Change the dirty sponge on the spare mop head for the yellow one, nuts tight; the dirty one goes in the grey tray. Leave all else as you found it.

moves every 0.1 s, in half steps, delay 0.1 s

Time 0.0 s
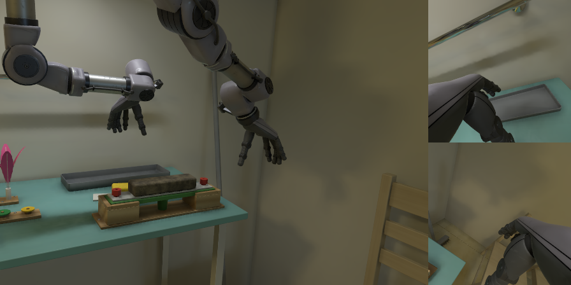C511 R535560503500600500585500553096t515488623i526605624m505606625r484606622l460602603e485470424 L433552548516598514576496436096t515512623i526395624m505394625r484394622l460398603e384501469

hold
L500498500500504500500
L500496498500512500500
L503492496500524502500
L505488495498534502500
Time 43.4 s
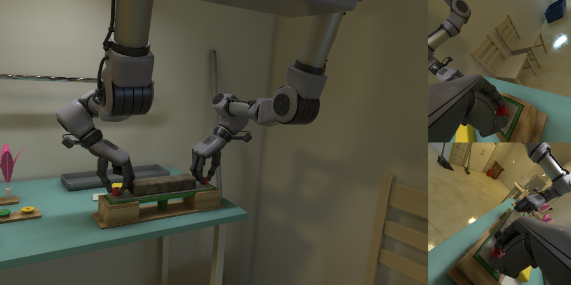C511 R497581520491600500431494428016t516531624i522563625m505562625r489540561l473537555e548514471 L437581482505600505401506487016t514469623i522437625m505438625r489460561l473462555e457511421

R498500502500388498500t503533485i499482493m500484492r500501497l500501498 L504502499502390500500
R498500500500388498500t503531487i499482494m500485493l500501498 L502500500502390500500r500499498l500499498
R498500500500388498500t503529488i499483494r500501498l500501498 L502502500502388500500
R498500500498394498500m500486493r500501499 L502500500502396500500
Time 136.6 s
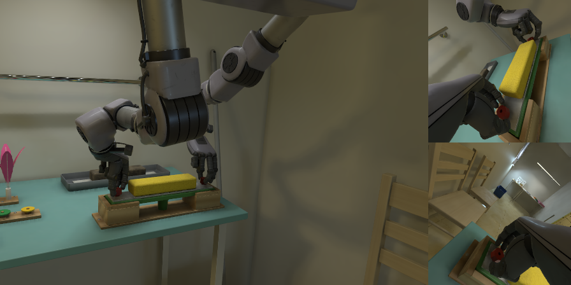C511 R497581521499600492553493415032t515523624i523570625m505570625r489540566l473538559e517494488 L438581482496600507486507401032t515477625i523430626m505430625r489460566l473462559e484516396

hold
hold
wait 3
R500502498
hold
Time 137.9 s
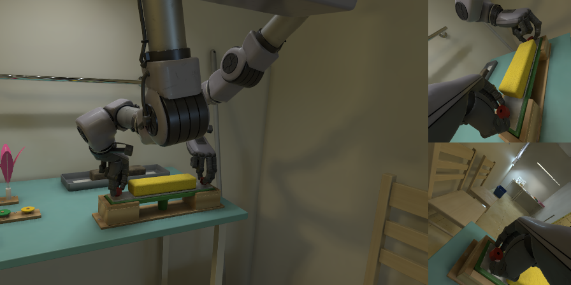C511 R497581520499600492553493415026t515526624i522568625m505567625r489540566l473538559e517494487 L438581482496600507486507401025t515473625i522434626m505433625r489460566l473462559e484516396

Rt500500499i500500499m500499500 L500500500500502500500t500499499i500502499m500501499
R500502500500508500500t501515495i499493497m500493497r500500499l500500499 L500500498500510500500t501483495i499509497m500507496r500500499l500500499
R502502500500546500500t503530488i499485495m500487493r500500497l500500497 L500502498500544500500t503469487i499515494m500514493r500500497l500500497
R502500500500586500500t504531487i499485495m500486493 L498502500500582500500t505460481i498521492m500519491
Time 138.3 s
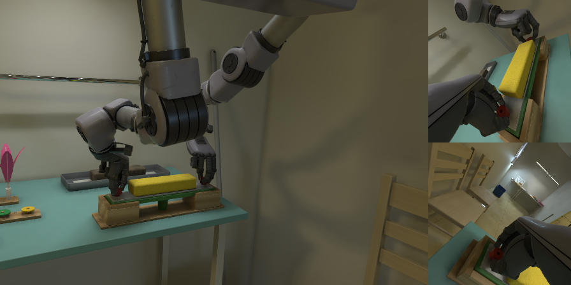C511 R497581520499600492550493414020t515529624i522565625m505563625r489540566l473538559e518494487 L438581482496600508483507402019t515471624i522436626m505437625r489460566l473462559e484516396

R502500498500604502500i499484495r500500497 L498500502500602500500i498521491r500500497
R502500498500610502500t505533485i499482494m500484493r500500497l500500498 L498500502500610498500i498522491r500500497l500500498
R502500498500612502500t506536482i498480492m500482491l500500498 L498500500500610498500l500500498
R500500498500614502500r500500497l500500498 L498500500500610498500i498521492r500500497l500500498
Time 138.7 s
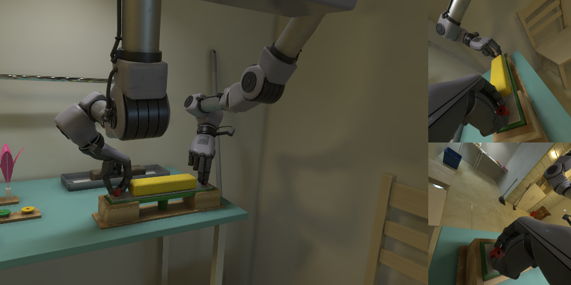C511 R497582520494600495482494402017t514531623i522564625m505562624r489540562l473538556e533506482 L437582482501600509424506435016t515469624i522437625m505439625r489460562l473462556e465516405

R501500496500612502500l500501498 L500500502498608500500t505464483i498520493m500517492l500499498
R499500496500614502500r500501497l500501498 L500502502498612500500t504466484m500516492r500499497l500499498
R499500496500612502500 L500502502498610500500t503468486i498519493m500515493l500499498
R498500498500612502500r500501498l500501498 L500500502498610502500t503469487i499518493m500514493r500499498l500499498
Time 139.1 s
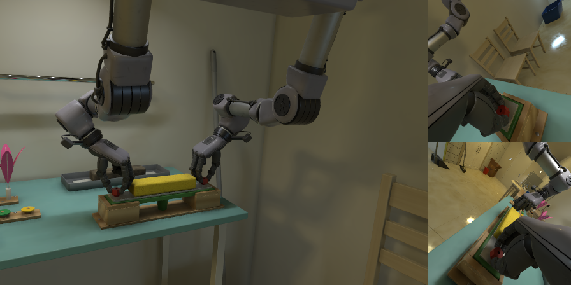C511 R497582520492600501415494448017t514532623i522564625m505562625r489540559l473539553e552515465 L437582482508600505401507511016t516469624i522437626m505439625r489460559l473462553e455508428

R498500498502612500500 L502500500500610502500t503471488i499517494m500513494r500499498
R498500498502604500500 L502500500500602502500t503472489r500499499l500499499
R498500498502568502500r500501499l500501499 L502500500498568502500i499516494r500498499
R498500500502524500500 Lt503473489m500512494
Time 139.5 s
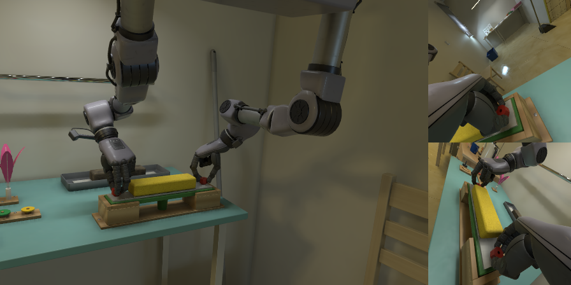C511 R497582520495600506404494526016t515532623i522564625m505562625r488541557l472540551e555517442 L437581483509600499438507578017t515469624i522437626m505438625r488458556l472461551e456495448

Rt505533485i498481493m500484492r500501499 Lt502473489
R500500500502500500500t504526490i499485495m500487494r500501499 L500500500500500500500t502472489
Rt504525490 Lt503470487i499518493m500514493
R500500500m500488494 Lt503468486m500515493
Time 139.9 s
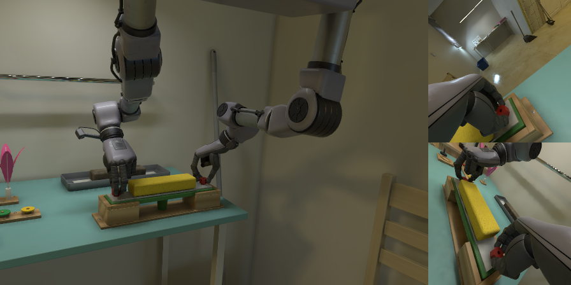C511 R497582520495600507407493536017t514532623i522564625m505563625r488543556l472540551e554516438 L437581482508600497447507584017t516469624i522437626m505438625r488457556l472460551e456493450

Rt503520493i499489497m500491496 Lt502475491i499514495m500511495
R500498500t501507498i500496499m500497499 Lt501491498i500505499m500504499
Rt500499500i500501500m500501500 L500498500t500501500i500499500m500499500
R500496500500498500500 L500496500500498500500
R500492500500490500500 L500494500500490500500i500499500m500499500
R500488502500464500500t500500499i500501500m500501500 L500490500500464500500t500500499
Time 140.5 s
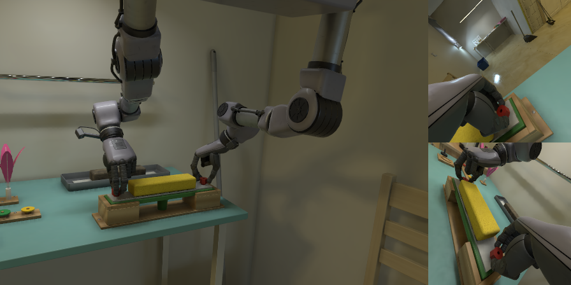C511 R497581519495600507407493535021t515529624i522566625m505564625r488543555l472540551e554516438 L437581482508600497446507584021t516471624i522435626m505437625r488457556l472460551e457494450

R500486502500432500500t500498500i500503500m500503500 L498486500500434500500t500502500i500497500m500497500
R502486502500408500500t500494500i501506500m500506500r500499503l500499502 L498488500500410500500t500506500i501494500m500494500r500501503l500501502
R502490502498392500500i500504500m500504500r500499505l501498505 L498492498500394500500t500505500i500495499r500501505l500501504
R502496502498386500500r500499505l501498506 L501496496500390498500i500498500r500501505l500501504
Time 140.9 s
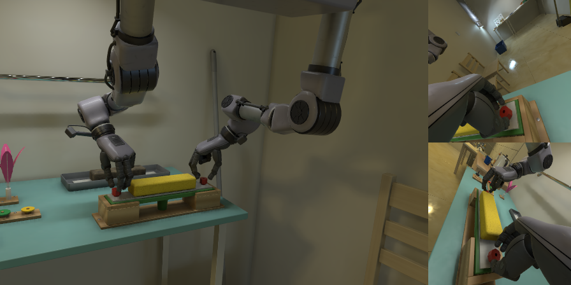C511 R497579520493600505401493491027t515527624i522569625m505567625r488543556l472540551e557517451 L437579483508600501415507552026t515474624i522432626m505433625r488457556l472460551e456502439

R499498504498384500500t500499500i500499500m500501500r500499505l500498505 L501500496502388498500r500501505l500501505
R499500504498384500500r500499505l500499504 L503500496502386498500r500501504l500501504
R500500502498384500500r500499504 L504502499500386498500m500499500r500502504l500501504
R500500500498384498500r500499503 L504504499500388498500t500500501
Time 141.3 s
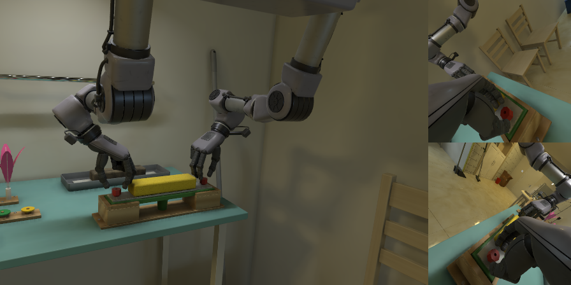C511 R497578520491600498442494419032t515523624i523570625m505569625r489541563l473537558e545512473 L437578482505600507404506472032t515477624i523429626m505431625r488458563l473462557e459513415

R498500502500382498500 L502504498502386500500r500501502
R496504499500392498500 L502506500502394500500
R498508500498402498500 L504512501502404500500
R498510500498432498500 L502514502502434502500
